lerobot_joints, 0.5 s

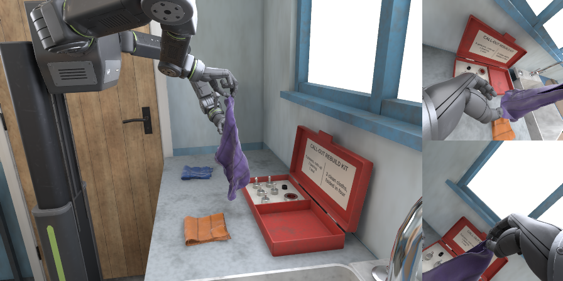R joints 102 37 -122 136 11 -81 112, 481 -71 399, 46 7 -88, 87 13 47, 0, tips 14 38 102, 19 49 104, 5 48 104, -9 36 47, -18 35 43. L joints 83 38 -133 93 57 17 121, 480 43 244, -28 -92 -28, -87 13 47, 25, tips 13 -22 104, 17 -59 105, 3 -60 105, -11 -61 102, -23 -63 92. Torso joints 936. Base. Camera 348 -926 514, 8 96 -28, 99 -9 -5
{"right_j1.pos": 101.8, "right_j2.pos": 36.6, "right_j3.pos": -122.1, "right_j4.pos": 136.4, "right_j5.pos": 11.5, "right_j6.pos": -81.1, "right_j7.pos": 112.4, "right_grip.pos": 0, "right_thumb_x.pos": 14.2, "right_thumb_y.pos": 37.6, "right_thumb_z.pos": 101.7, "right_index_x.pos": 19.1, "right_index_y.pos": 48.5, "right_index_z.pos": 104.4, "right_middle_x.pos": 5.3, "right_middle_y.pos": 47.6, "right_middle_z.pos": 104.0, "right_ring_x.pos": -8.5, "right_ring_y.pos": 35.9, "right_ring_z.pos": 46.9, "right_little_x.pos": -18.2, "right_little_y.pos": 34.8, "right_little_z.pos": 43.1, "left_j1.pos": 83.2, "left_j2.pos": 37.8, "left_j3.pos": -133.3, "left_j4.pos": 93.3, "left_j5.pos": 57.2, "left_j6.pos": 17.1, "left_j7.pos": 120.9, "left_grip.pos": 31, "left_thumb_x.pos": 13.0, "left_thumb_y.pos": -21.9, "left_thumb_z.pos": 103.8, "left_index_x.pos": 17.3, "left_index_y.pos": -58.5, "left_index_z.pos": 104.9, "left_middle_x.pos": 3.0, "left_middle_y.pos": -59.9, "left_middle_z.pos": 104.9, "left_ring_x.pos": -10.5, "left_ring_y.pos": -60.9, "left_ring_z.pos": 102.5, "left_little_x.pos": -23.2, "left_little_y.pos": -62.9, "left_little_z.pos": 91.6, "t1.pos": 936.3, "forward.pos": 0.0, "left.pos": 0.0, "turn_left.pos": 0.0}

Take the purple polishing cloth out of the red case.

{"right_j1.pos": 102.3, "right_j2.pos": 36.7, "right_j3.pos": -121.9, "right_j4.pos": 136.6, "right_j5.pos": 12.0, "right_j6.pos": -81.0, "right_j7.pos": 112.2, "right_grip.pos": 0, "right_thumb_x.pos": 14.9, "right_thumb_y.pos": 49.6, "right_thumb_z.pos": 96.1, "right_index_x.pos": 17.9, "right_index_y.pos": 40.6, "right_index_z.pos": 101.4, "right_middle_x.pos": 4.9, "right_middle_y.pos": 40.5, "right_middle_z.pos": 100.5, "right_ring_x.pos": -8.7, "right_ring_y.pos": 36.1, "right_ring_z.pos": 46.5, "right_little_x.pos": -17.6, "right_little_y.pos": 33.9, "right_little_z.pos": 43.9, "left_j1.pos": 88.1, "left_j2.pos": 31.4, "left_j3.pos": -143.5, "left_j4.pos": 91.8, "left_j5.pos": 52.6, "left_j6.pos": 20.9, "left_j7.pos": 149.5, "left_grip.pos": 37, "left_thumb_x.pos": 12.2, "left_thumb_y.pos": -18.4, "left_thumb_z.pos": 103.9, "left_index_x.pos": 17.3, "left_index_y.pos": -60.2, "left_index_z.pos": 104.9, "left_middle_x.pos": 3.0, "left_middle_y.pos": -61.0, "left_middle_z.pos": 104.9, "left_ring_x.pos": -10.5, "left_ring_y.pos": -60.8, "left_ring_z.pos": 102.5, "left_little_x.pos": -23.1, "left_little_y.pos": -62.3, "left_little_z.pos": 91.6, "t1.pos": 933.4, "forward.pos": 0.1, "left.pos": -0.1, "turn_left.pos": 0.0}
